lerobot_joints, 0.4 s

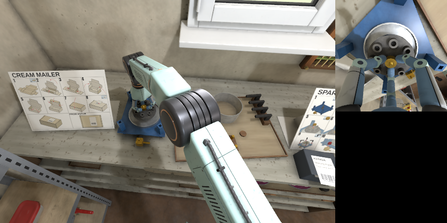R joints -47 62 45 -5 69 -169, 456 507 927, 0 0 -100, -79 -61 0, 26, tips 0 -21 146, 18 10 146, -19 10 146. Torso joints 302. Base. Camera 39 234 1545, 56 20 -81, 33 -94 0
{"j1.pos": -47.4, "j2.pos": 62.1, "j3.pos": 44.7, "j4.pos": -4.7, "j5.pos": 69.4, "j6.pos": -168.6, "grip.pos": 18, "thumb_x.pos": 0.0, "thumb_y.pos": -21.2, "thumb_z.pos": 146.0, "index_x.pos": 17.8, "index_y.pos": 10.2, "index_z.pos": 146.1, "middle_x.pos": -18.5, "middle_y.pos": 10.3, "middle_z.pos": 146.2, "t1.pos": 302.0, "forward.pos": 0.0, "left.pos": 0.0, "turn_left.pos": 0.0}

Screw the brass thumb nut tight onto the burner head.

{"j1.pos": -47.3, "j2.pos": 62.1, "j3.pos": 45.0, "j4.pos": -4.7, "j5.pos": 69.1, "j6.pos": -165.4, "grip.pos": 5, "thumb_x.pos": 0.0, "thumb_y.pos": -13.6, "thumb_z.pos": 143.5, "index_x.pos": 7.2, "index_y.pos": 3.9, "index_z.pos": 141.7, "middle_x.pos": -7.1, "middle_y.pos": 3.7, "middle_z.pos": 141.4, "t1.pos": 302.0, "forward.pos": 0.0, "left.pos": 0.0, "turn_left.pos": 0.0}
